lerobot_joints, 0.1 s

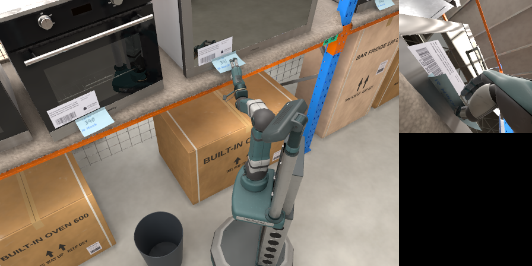R joints 67 -7 134 -71 0, 274 -469 1347, 39 -92 -5, 2 -5 100, 28, tips 15 25 124, 21 68 125, 4 68 125. Torso joints 603. Camera 53 1011 2401, 19 -66 -73, -97 -24 -3
{"j1.pos": 67.1, "j2.pos": -6.7, "j3.pos": 133.5, "j4.pos": -70.9, "j5.pos": -0.1, "grip.pos": 29, "thumb_x.pos": 15.3, "thumb_y.pos": 25.4, "thumb_z.pos": 124.5, "index_x.pos": 21.1, "index_y.pos": 68.5, "index_z.pos": 125.2, "middle_x.pos": 4.2, "middle_y.pos": 68.2, "middle_z.pos": 125.4, "t1.pos": 603.1}

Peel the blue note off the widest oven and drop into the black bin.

{"j1.pos": 67.1, "j2.pos": -6.8, "j3.pos": 133.6, "j4.pos": -70.8, "j5.pos": -0.1, "grip.pos": 26, "thumb_x.pos": 15.4, "thumb_y.pos": 28.0, "thumb_z.pos": 124.5, "index_x.pos": 21.1, "index_y.pos": 66.5, "index_z.pos": 125.2, "middle_x.pos": 4.2, "middle_y.pos": 65.7, "middle_z.pos": 125.5, "t1.pos": 603.1}
